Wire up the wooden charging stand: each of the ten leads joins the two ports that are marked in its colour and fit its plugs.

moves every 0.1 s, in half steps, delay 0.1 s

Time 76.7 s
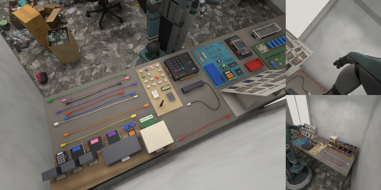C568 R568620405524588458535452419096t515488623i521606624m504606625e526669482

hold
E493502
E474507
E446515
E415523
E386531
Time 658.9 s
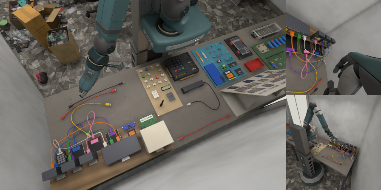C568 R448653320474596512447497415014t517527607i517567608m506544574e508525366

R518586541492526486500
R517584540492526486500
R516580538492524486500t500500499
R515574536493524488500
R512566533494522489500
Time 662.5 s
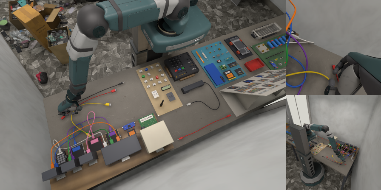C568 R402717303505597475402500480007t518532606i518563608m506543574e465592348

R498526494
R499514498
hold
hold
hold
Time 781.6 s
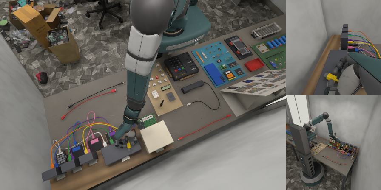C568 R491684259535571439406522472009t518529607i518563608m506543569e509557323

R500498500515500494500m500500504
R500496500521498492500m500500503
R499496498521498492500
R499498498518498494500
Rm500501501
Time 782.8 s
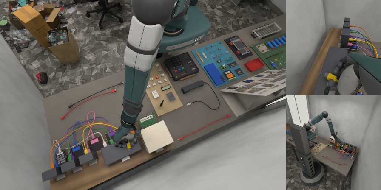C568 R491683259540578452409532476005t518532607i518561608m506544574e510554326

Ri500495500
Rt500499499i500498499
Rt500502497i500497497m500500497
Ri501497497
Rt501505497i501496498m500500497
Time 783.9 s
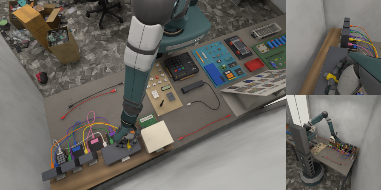C568 R491683259540578452409532476005t518532607i518560608m507544568e510554326

R500500500496484515500
R499498498494480519500
R499498498494478522500
R500500497494478525500
R502500499494478525500
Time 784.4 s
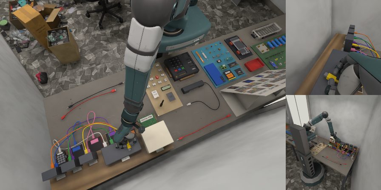C568 R491683259535582455410517460005t518532607i518560608m507544568e510555325

R502500499494478525500
R500500500492482523500
R500502500488492514500
R502504499484502505500
R502506499484506499500
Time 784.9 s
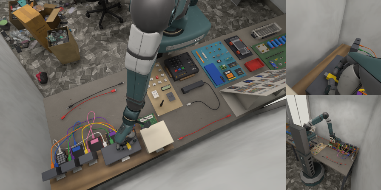C568 R491684259526584452415496447005t518532607i518560608m507544568e509558323

R500508500488506497500
R500506500492506496500
R500504500495504496500
hold
hold
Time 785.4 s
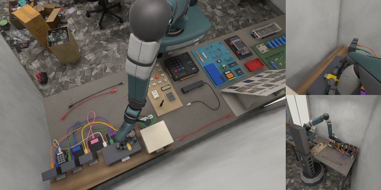C568 R491685258525579444413494452004t518532606i518559607m507544568e508561321

Rt500504498i501495498
Rt500510495i502490495
Rt501518490i503483490m500500499
R500500500t502522486i504479486m500500498
R500494503i504479486m500500497
R498488507t502523486i503479486m500500497
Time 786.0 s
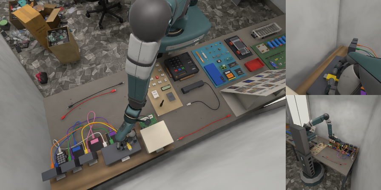C568 R491684259525579444413494452004t518533607i519559608m507544566e508561322

R492486516502502499500t502520488i503482489m500500497
R486490528503504500500t501516490i502485491m500500497
R482494539501506502500t501513493i502489494m500501498
R478496544501508502500t501512493i502490494
R476498548503508500500
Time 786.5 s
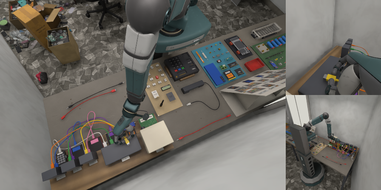C568 R487682267523579444411494456004t517533607i520558608m507545562e506557325

R476504548503508500500
R482520536503506500500
R488536521
R494540509501500502500
R498536501
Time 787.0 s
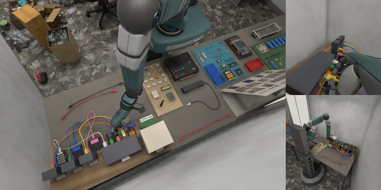C568 R483688275520581444409494459004t517533607i520558608m507545562e501561325

R500528497503498500500
R502518496
R500508497
hold
hold
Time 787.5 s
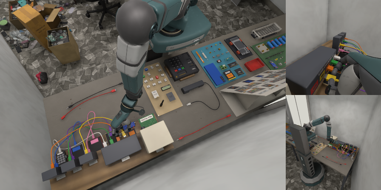C568 R483692274520581446409494458004t517533607i520558608m507545562e500565323

hold
R499500498503500498500
R499502496506500495500
R498502494509500496500
R498502494509500496500
hold
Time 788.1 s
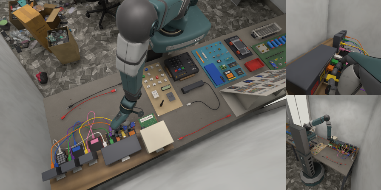C568 R483693273523584450409500458004t517533607i520558608m507545562e501563324

hold
hold
R500500497
R502500496
R503502498500498500500
R503502498
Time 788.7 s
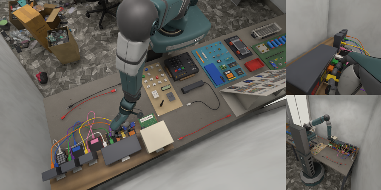C568 R483693273523584451409500458004t517533607i520558608m507545562e501563324

R502500496
R502500496t503514492i501488493
R502500496
R502502496t504517490i502486491
R502502496t504519489i503484490
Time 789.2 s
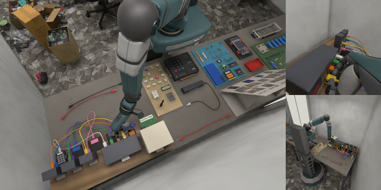C568 R483693272523584451410500457004t518533607i518559608m507545562e502563324

Rt504521487i504482488
R501504494t504523485i505480486
Rt504524484i505479485
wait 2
R500502497
hold
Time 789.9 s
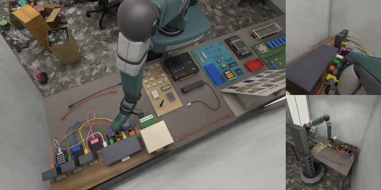C568 R483693272523584451410500457004t518533607i518559608m507545562e502563324

R500500500
hold
hold
hold
R500500500
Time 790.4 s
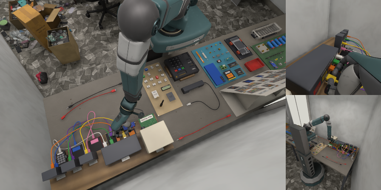C568 R484693273524584451410500457004t519532608i518558608m507545562e502563324

R498500501
hold
R500502500
Rt501523484i504481487
R500500497t500519487i503485490
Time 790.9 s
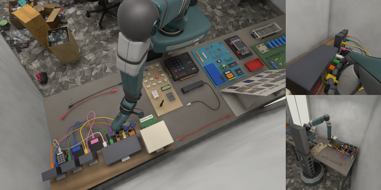C568 R484693273523584451410500457004t520532608i518558608m507545562e502563324

R502502496t500519488i503485491
Ri503484490
R504500495t501521486i503482488
Rt502523484i504480486
Rt502524483
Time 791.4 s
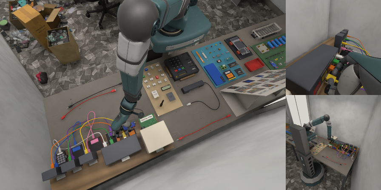C568 R484693273524584451410501457004t519532608i518558608m507545562e502563324

R501502494
hold
hold
hold
hold
R498502494
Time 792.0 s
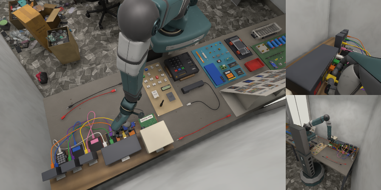C568 R484693273524584451410500457004t519532608i518558608m507545562e502563323

hold
R500502493
R501502494
R502502493
R504502495500498500500
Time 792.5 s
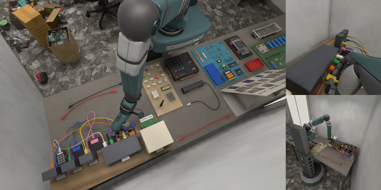C568 R484693272524584451410501457004t519532608i518558608m507545562e502563323

R502502493
hold
hold
R500502493
hold
hold
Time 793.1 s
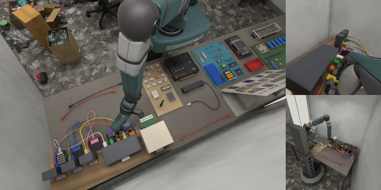C568 R484693272524584451410500457004t519532608i518558608m507545562e502563323

R500502493500500497500
R500502493502502496500
R500502493504502495500
R500504493502504493500
R500504493502504493500
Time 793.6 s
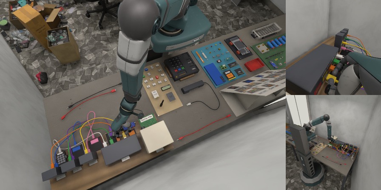C568 R484692272525584452409504458004t518532608i518558608m507545562e502562324

hold
R502504493502502496500
hold
hold
R502506493500500500500
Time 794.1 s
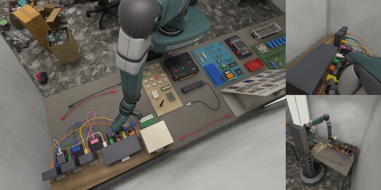C568 R484692272527584452408507460004t518532608i518558608m507545562e502561324

hold
R504504492500498500500
hold
R504504492498498501500
R503504490
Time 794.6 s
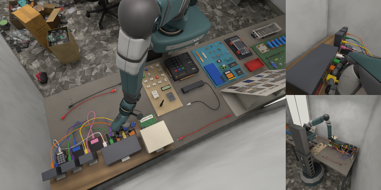C568 R484692272526584452409505460004t518533608i518558608m507545562e502562324

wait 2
R502504493
hold
R504506495
hold
R504506495502500499500
R505506494
hold
R505508494502500499500
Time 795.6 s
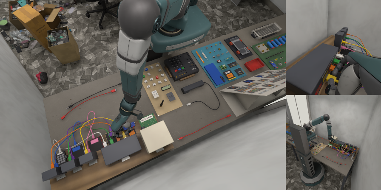C568 R484692272526584452409505459004t518533608i518558608m507545562e502562324

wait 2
R504506492500498500500
R504504495500498503500t503524482
R504504492498496504500
R504504492498496504500
hold
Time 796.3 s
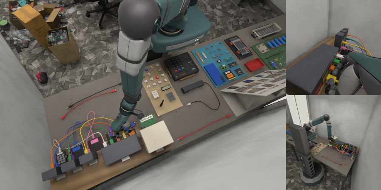C568 R484692272525584451409502458004t518533608i518559608m507545562e502563324

hold
R503502490500498500500
hold
R503504490
hold
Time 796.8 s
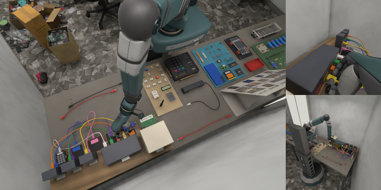C568 R484693272525584451410502457004t518533608i518559608m507545562e502563323

hold
R505502496t501513492i502489494
R504500499t500499500i500499500
Rt500498500i500502500
R503500500500500500500t500495500i499504500
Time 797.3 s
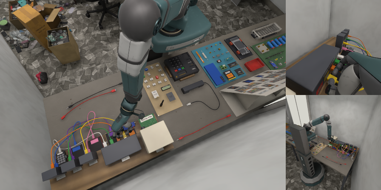C568 R485692272525584451410502457005t518532608i518559609m507545562e503562323

R500498503t500495500i499507499m500499503
R498494507t500497499i500505499m500499506
R495494514501500502500t500500499i500502499m500500507
R492498519502500503500m500500506
R492506519m500500506
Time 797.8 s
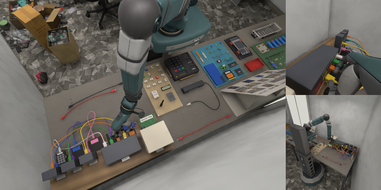C568 R484692274523585452410501457011t518529607i518565608m507544569e502561325

R493512518501502502500m500499505
R496510511
hold
hold
hold
R500504500t500505500i500495500
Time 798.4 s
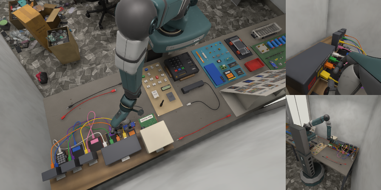C568 R483693277522585452409500458010t518529607i518565608m507543574e500563325

R503508500
R503508500
Ri501495500
R500502500t500501500i501495500
Rt500497500i501495500
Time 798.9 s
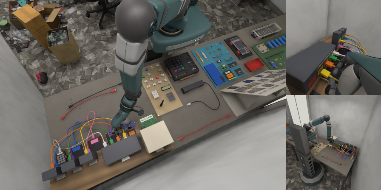C568 R483695277523585452409500458002t518534607i519558608m507543574e500564324

Rt500496500i500495500
Ri500495500
Ri500495500
Rt501506498i501496497m500500499
Rt501515493i502490492m500500497
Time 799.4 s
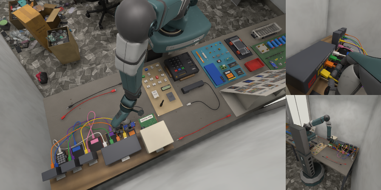C568 R483695277523585452409500458001t518531606i519551608m507543574e500564324

Rt503521488i504485487
Rt503522487i504482486m500500497
Rm500500497
R502500499t503521487m500500497
Rt503522486i505480485m500500497
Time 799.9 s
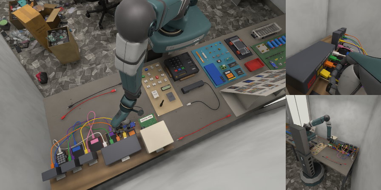C568 R483695277523585452409501458000t518537606i519552607m507543569e500564324

Ri505479484m500500497
R500500497m500500497
R499502496
R500502493t503523484i505479482m500500497
R500502493
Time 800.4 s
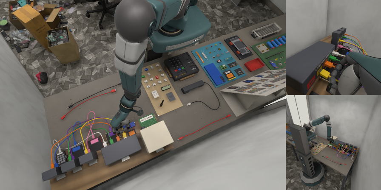C568 R482695277523585452409501458000t517537606i519552608m507543565e500564324

R501500492
R502500489t504523484m500501499
R503500488500498503500
R503500488
hold
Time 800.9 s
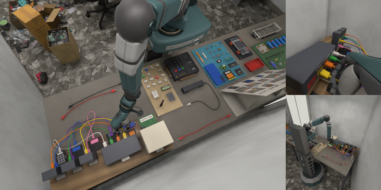C568 R482695276523585452409500458000t517538606i519552608m507544563e500564324

R502500489500498500500
hold
R502500489
hold
R500498493
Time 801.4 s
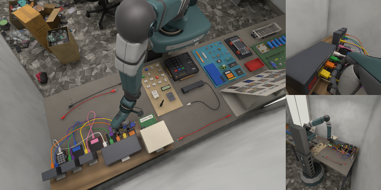C568 R483695276523585452409501458000t517538606i519552608m507544563e500564324

hold
R500498493
hold
R501496492
hold
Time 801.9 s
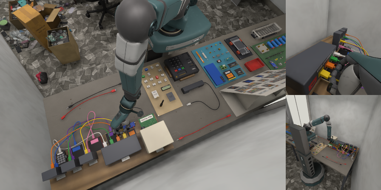C568 R483695275523585452409501458000t516538606i519552608m507544563e500564324

hold
hold
R500498490
hold
R502498489
hold
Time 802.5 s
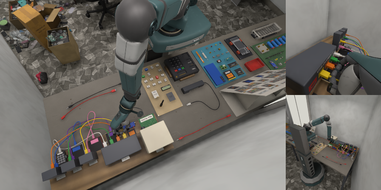C568 R482694275523585452410501457000t516538606i519552608m507544563e500564324

R502498489
hold
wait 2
R502498496t505520487i505481485m500500501
R504500502498500501500t503509494i502493493m499501504
Rt502496499i499507498m499499509
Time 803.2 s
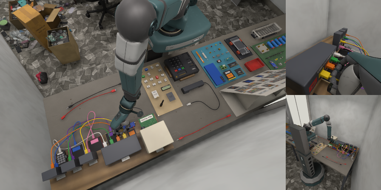C568 R483694275523585452409501458000t516538606i519552608m507544563e500564324

Rt502490501i499513499m500500507
Rt501488503i498513501
R498496501t501491502i499509501m500500502
R490474510500502500500t500497500i499505501m500500502
R483454520502506499500t500501499m500499503
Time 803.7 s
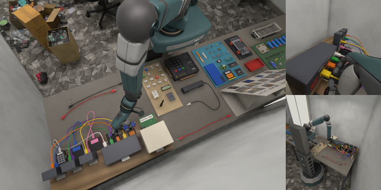C568 R483693276523585452409500458012t518528607i518565607m506544571e501562325

R468446537502510499500i500500501
R452450549500514500500i500499500
R437466552501518502500
R425482554503520500500
R418494554503520500500
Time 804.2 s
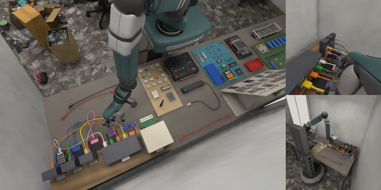C568 R470682287516585450405500469010t518529606i517566608m507543574e495551336

R417506552501520502500
R416514551501520502500
R413518550503520500500
R412520549503520500500
R414522549503518500500
